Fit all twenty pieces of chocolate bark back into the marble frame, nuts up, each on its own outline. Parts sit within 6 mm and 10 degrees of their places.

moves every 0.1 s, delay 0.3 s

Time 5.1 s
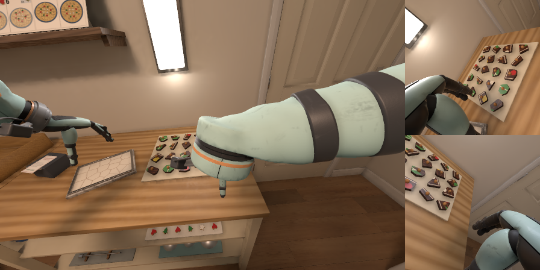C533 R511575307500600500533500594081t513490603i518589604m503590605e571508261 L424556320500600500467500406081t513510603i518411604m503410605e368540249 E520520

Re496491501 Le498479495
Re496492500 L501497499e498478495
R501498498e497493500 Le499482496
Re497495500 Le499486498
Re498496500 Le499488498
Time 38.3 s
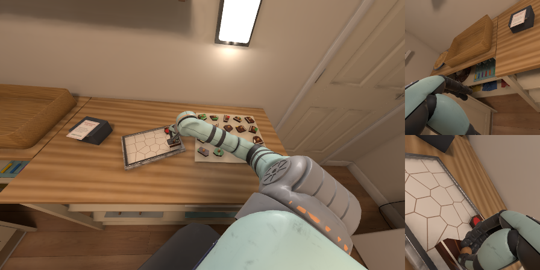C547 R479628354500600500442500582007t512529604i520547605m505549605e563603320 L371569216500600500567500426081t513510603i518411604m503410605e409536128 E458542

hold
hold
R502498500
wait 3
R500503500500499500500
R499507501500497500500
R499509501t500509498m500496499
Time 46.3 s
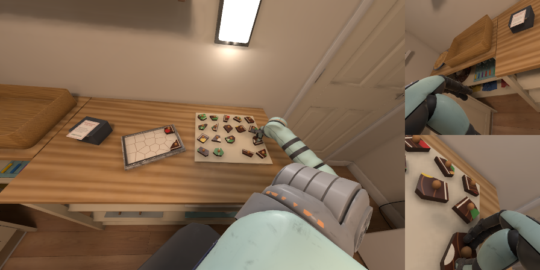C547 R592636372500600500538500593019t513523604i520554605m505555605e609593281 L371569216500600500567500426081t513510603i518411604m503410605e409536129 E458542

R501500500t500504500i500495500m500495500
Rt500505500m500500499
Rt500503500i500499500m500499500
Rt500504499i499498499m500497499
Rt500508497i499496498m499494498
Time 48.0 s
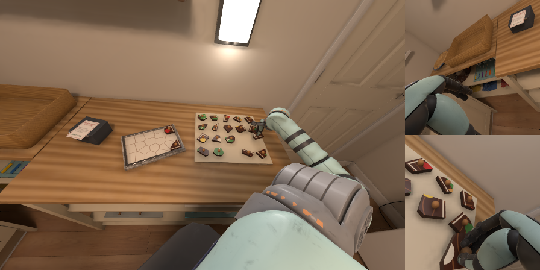C547 R584624375500600500528500596007t513529604i520547605m505549605e611588286 L371569216500600500567500426081t513510603i518411604m503410605e409536129 E458542

R455498509500482500500
R455498507500482501500
R454498506500482501500
R454498505500482501500
R454498503500482501500
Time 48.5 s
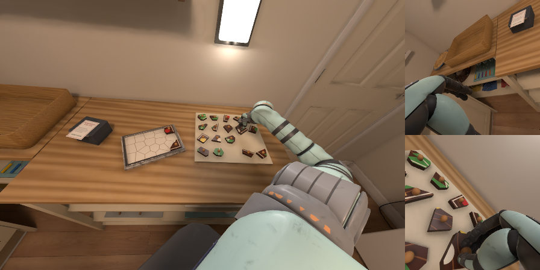C547 R561623380501600500496500600007t513529604i520547605m505549605e606587298 L371569216500600500567500426081t513510603i518411604m503410605e409536129 E458542

R453498502500482501500e481505520
R453498500500482501500e480506519
R453498498500482501500e479505519
R454498497500482501500e478505519
R454498496500481501500e476506518
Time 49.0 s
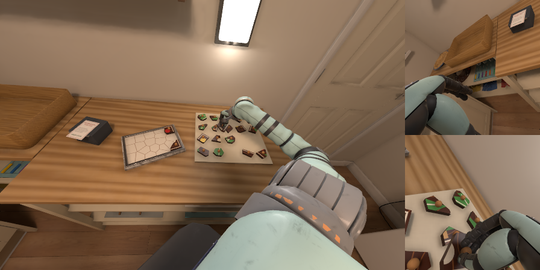C547 R535623382501600500463501593007t513529604i520547605m505549605e596588310 L371569216500600500567500426081t513510603i518411604m503410605e409536129 E458542

R454499494500481501500
R453499493500482501500t499510497i498495498
R454498491500482501500
R454498489500482501500
R455499489500482501500
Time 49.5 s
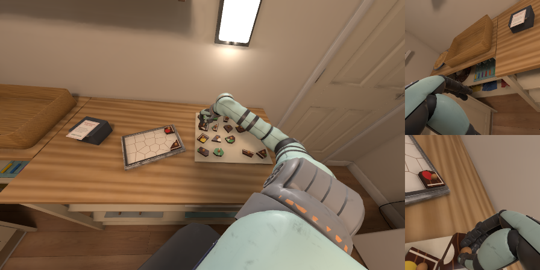C547 R509623380501600500433501575007t513529604i520547605m505549605e583591320 L371569216500600500567500426081t513510603i518411604m503410605e409536128 E458542

R455499487500482501500
R457500486500482501500
R460502487500484501500e467508506
R466504488500486501500
R474507489500489501500
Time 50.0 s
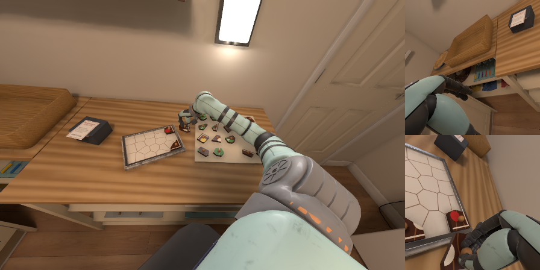C547 R484623374501600500412501548007t512528604i519547605m505549605e567593327 L371569216500600500567500426081t513510603i518411604m503410605e409536128 E458542

R484507492500493500500
R492506496500496500500
R497504498
hold
hold
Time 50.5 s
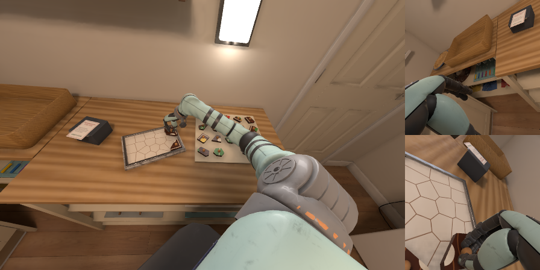C547 R472627369501600500405501531007t512528604i519547605m505549605e556596328 L371569215500600500567500426081t513510603i518411604m503410605e410537128 E458542

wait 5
R502502499
R502506498
R501509498
R501510499
R501509500
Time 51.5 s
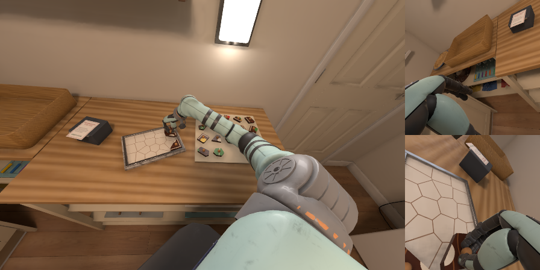C547 R471629369500600500405500531007t512528604i519547605m505549605e556597327 L371569215500600500567500426081t513510603i518411604m503410605e410537128 E458542

R501507500
R501505500
R502503500
R503501501
R503500502
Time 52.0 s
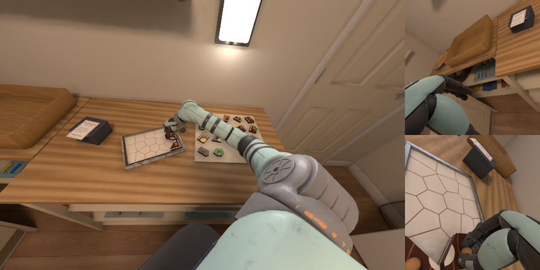C547 R472634369500600500405500531007t512528604i519547605m505549605e556599326 L371569215500600500567500426081t513510603i518411604m503410605e410537128 E458542

R502500502
hold
hold
hold
Rt500505499i500498499m500497499
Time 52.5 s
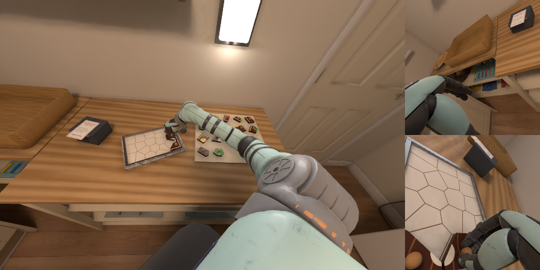C547 R472635370500600500405500531007t512528604i519547605m505549605e556599326 L371569216500600500567500426081t513510603i518411604m503410605e410537128 E458542

R502499500t499500500i500499500m500499500
Rt500499500i500501500m500501500
Rt500498500i500502500m500502500
Rt500498500i500502500m500502500
R501499500t500497500i500503500m500503500
Rt500492500i500509500m500508500
Ri500510500m500509500
Rt501493500i500510500m501505500
Ri500507500m501503500
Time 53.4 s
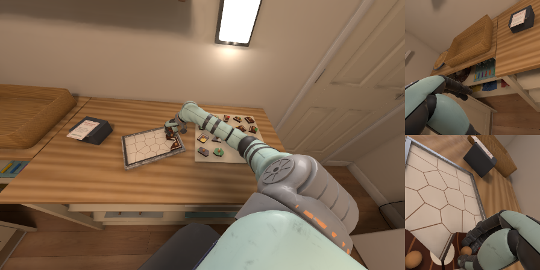C547 R472635370500600500405500531013t512526604i520550605m505552605e556599326 L371569216500600500567500426081t513510603i518411604m503410605e409536128 E458542

R501496499t501500500
R501492499t500502500
R502485500i500497500m500499500
R504478499500501500500i500496500
R511476497500504500500
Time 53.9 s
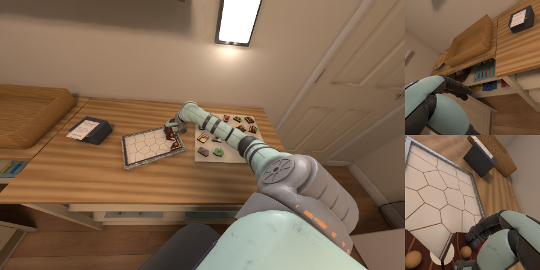C547 R472635369500600500405500531029t513519604i520562605m506559605e556598326 L371569216500600500567500426081t513510603i518411604m503410605e410536128 E458542

R520478495500507501500i500498500
R531484494500510501500e529497493
R541490492500513500500e537497488
R548494491500515499500e542495484
R550497490500517500500e544495480
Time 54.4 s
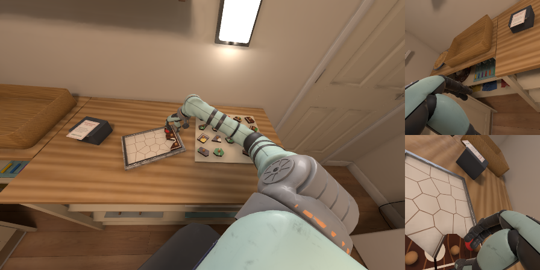C547 R479624368499600500408499538025t513520604i520558605m506558605e566595326 L371569215500600500567500426081t513510603i518411604m503410605e410536128 E458542

R551499489499518500500e544494477
R552500489499518499500e541493474
R553500490499517499500e539492471
R552500490500517500500e536492468
R552500489500518500500e532494465
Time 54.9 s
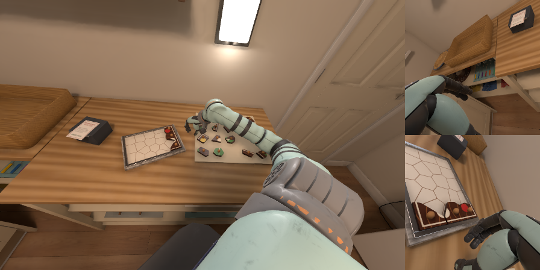C547 R505622363499600500424499565025t513520604i520558605m506558605e590592314 L371569216500600500567500426081t513510603i518411604m503410605e409536128 E458542

R553499489500518499500e529495462
R553500490499518499500e525495462
R552500490499518499500e522496461
R552501489500518499500
R553501489500518499500
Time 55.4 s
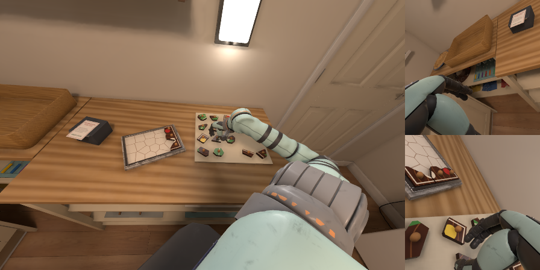C547 R533622357499600501449499586025t513520604i520558605m506558605e607589294 L371569216500600500567500425081t513510603i518411604m503410605e409536129 E458542

R551503490500517499500
R548506491500516499500
R541509492500514499500
R532512493500511499500
R522513495500508499500
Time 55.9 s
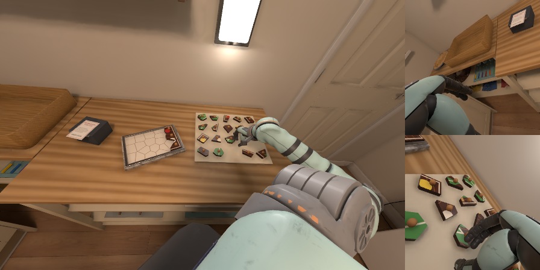C547 R560624352499600500479499598025t513520604i520558605m506558605e615587272 L371569216500600500567500426081t513510603i518411604m503410605e409536129 E458542

R512511498500504500500
R506507499499502500500
hold
hold
hold
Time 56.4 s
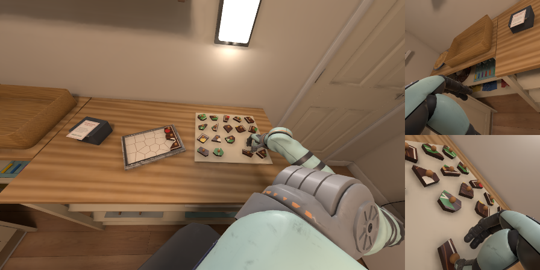C547 R573630350500600500494500600025t513520604i520558605m506558605e614589263 L371569216500600500567500426081t513510603i518411604m503410605e409536129 E458542

hold
hold
R500499500
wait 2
R500504501
R500508501
R500510500
R500510500
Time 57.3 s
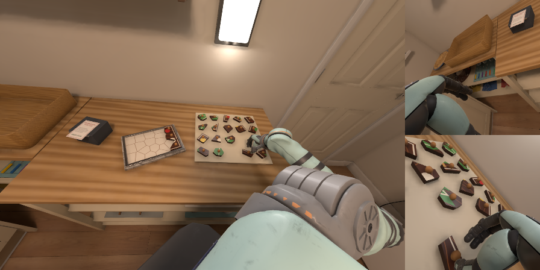C547 R573631350500600500495500600025t513520604i520558605m506558605e614590264 L371569216500600500567500426081t513510603i518411604m503410605e409536129 E458542

R500507500
R500504499
hold
hold
R501499500
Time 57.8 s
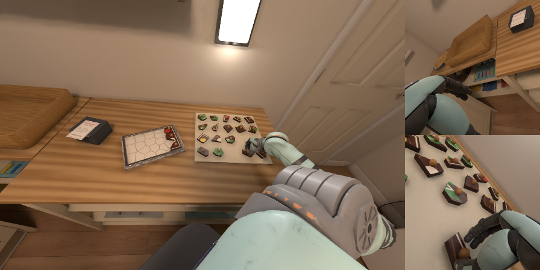C547 R573636350500600500495500600025t513520604i520558605m506558605e612592263 L371569216500600500567500426081t513510603i518411604m503410605e409536129 E458542

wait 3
Rt500504500i500496500m500495500
hold
Rt500504500i500496500m500495500
Rt500504500i500495500m500495500
Rm500495500
Rt500504500i500495500m500495500
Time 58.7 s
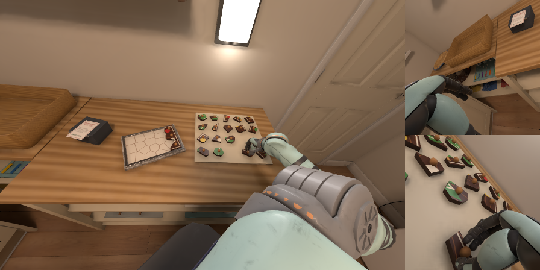C547 R573636350500600500495500600018t513524604i520554605m506553605e612592263 L371569216500600500567500426081t513510603i518411604m503410605e409536129 E458542

Rt500504500i500496500
Rt499500500i500499500m500499500
Rt500504499i500499499m500498499
Rt501508498i499497499m499496498
Rt501511496i499496498m499495497
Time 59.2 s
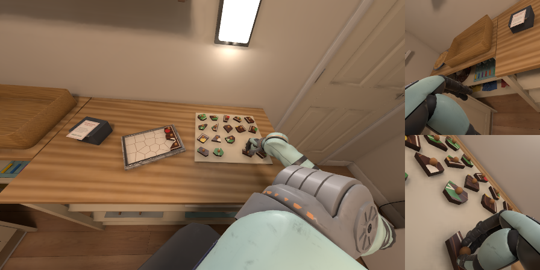C547 R573636350500600500495500600010t513527605i520549606m506549606e612592263 L371569216500600500567500426081t513510603i518411604m503410605e409536129 E458542

hold
R500496500t501510497i499495499m500494498
R500491500
R499484500
R497478500501499500500e504492505
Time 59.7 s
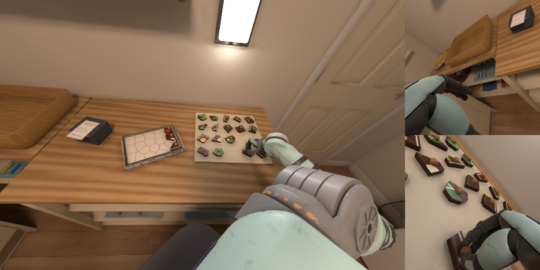C547 R573636350500600500495500600007t513529604i520549605m505548605e612592263 L371569216500600500567500426081t513510603i518411604m503410605e409536129 E458542

R491475502501498500500e504492510
R481477504500496500500e502494519
R471483507500494500500
R462490510500493500500
R456494511500492500500
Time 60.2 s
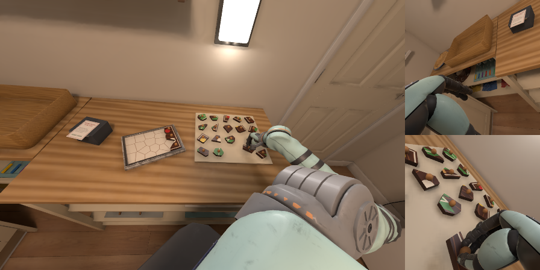C547 R568625351500600500492500600007t513528604i519549606m505548605e614589268 L371569216500600500567500426081t513510603i518411604m503410605e409536129 E458542

R452496511500490500500
R451498512500490500500
R451498512500490501500
R451498511500490501500
R451498511500490501500t499510497
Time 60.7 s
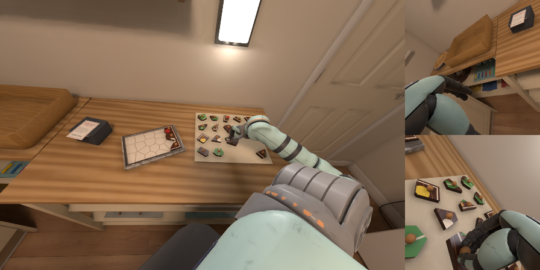C547 R544623357501600500476500597007t513528604i519549606m505548605e608590290 L371569216500600500567500426081t513510603i518411604m503410605e409536129 E458542

R451498511500490501500e468509535
R451498511500490501500e464511532
R450498511500490501500e462509529
R450498511500490501500e460508526
R451498511500490501500
